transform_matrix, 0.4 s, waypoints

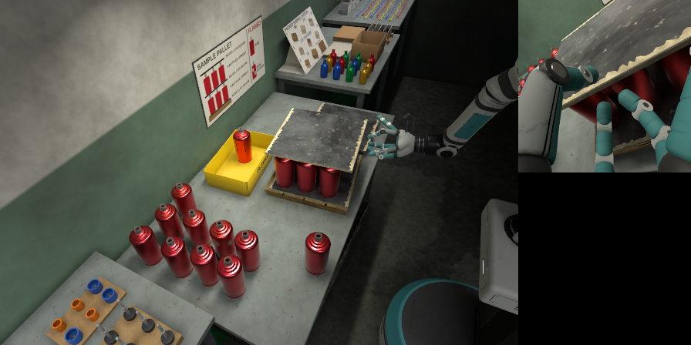R 557 -254 261, 98 11 -15, -15 -5 -99, 31, tips 0 -24 147, 113 -37 129, 14 19 146, -14 19 146, -112 -36 129. Base. Camera 443 770 1040, 38 -62 -69, -88 -46 -8
matrix: 0.114 -0.148 0.982 0.557 -0.993 -0.052 0.108 -0.254 0.036 -0.988 -0.153 0.261; gripper: 0.031; thumb: 0.000 -0.024 0.147; index: 0.113 -0.037 0.129; middle: 0.014 0.019 0.146; ring: -0.014 0.019 0.146; little: -0.112 -0.036 0.129
base: 0.000 0.000 0.000

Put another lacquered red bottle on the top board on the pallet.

matrix: 0.267 -0.182 0.946 0.554 -0.928 -0.315 0.201 -0.213 0.262 -0.931 -0.253 0.310; gripper: 0.064; thumb: 0.000 -0.041 0.147; middle: 0.024 0.034 0.146; ring: -0.024 0.034 0.146; little: -0.113 -0.036 0.130
